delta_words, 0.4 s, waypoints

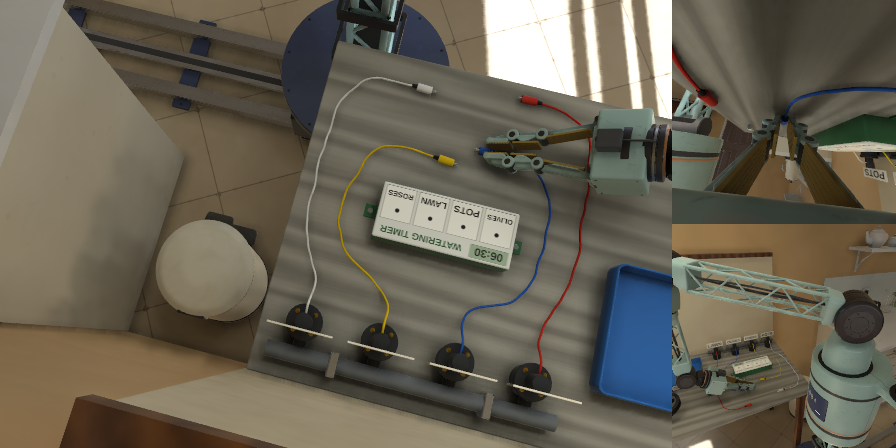R 289 1010 339, -83 52 19, -22 0 -98, 14. Base. Camera 1036, 0 98 20, 100 0 0

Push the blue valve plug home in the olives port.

R up 7 near 1 tipaway 0 close 14 B500500500
